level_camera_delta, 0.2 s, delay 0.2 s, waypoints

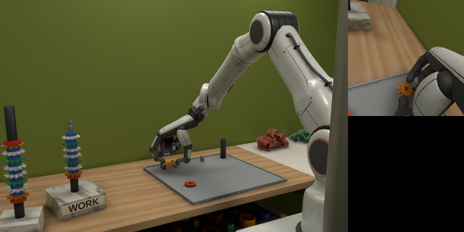R -17 410 1202, -6 98 -20, -96 0 28, 22, tips 24 36 154, 24 97 156, 9 63 95, -14 59 84, -31 58 76. Base. Camera 448, 0 19 98, 100 1 0

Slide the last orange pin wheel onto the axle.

R486478497500501500485t500502499i500498500m500500499r500500500l501500500 B499501500
